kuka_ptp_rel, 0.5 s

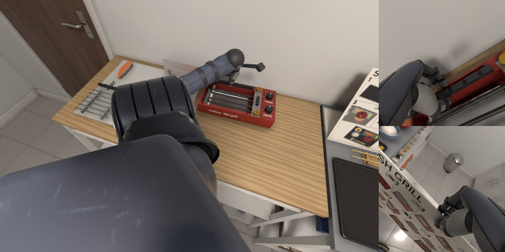R joints -4 124 7 125 93 -68 85, 417 -375 334, -16 14 -98, 73 -65 -21, 0, tips 15 39 124, 22 54 125, 4 50 126, -12 46 121, -27 50 109. L joints 0 46 16 91 17 -75 47, 460 617 81, 1 2 -100, -55 -83 -2, 22, tips 15 -28 124, 24 -65 125, 7 -65 125, -10 -42 60, -22 -39 55. Torso joints 797. Base. Head 73 56. Camera 72 68 646, 17 53 -83, 95 -30 0

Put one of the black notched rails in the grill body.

R: PTP_REL {A1 -0.10, A2 0.00, A3 0.03, A4 -0.09, A5 0.00, A6 0.04, A7 -0.05}
L: PTP_REL {A1 2.62, A2 0.18, A3 -1.56, A4 4.09, A5 -0.59, A6 -5.75, A7 1.41}
L: GRIP(40.1)
L: SET_thumb({thumb_x 0.5, thumb_y 6.5, thumb_z 0.0})
L: SET_index({index_x 0.0, index_y -6.0, index_z 0.0})
L: SET_middle({middle_x 0.0, middle_y -5.8, middle_z 0.0})
L: SET_ring({ring_x 0.1, ring_y 0.2, ring_z 4.5})
L: SET_little({little_x -0.4, little_y -0.8, little_z 2.3})
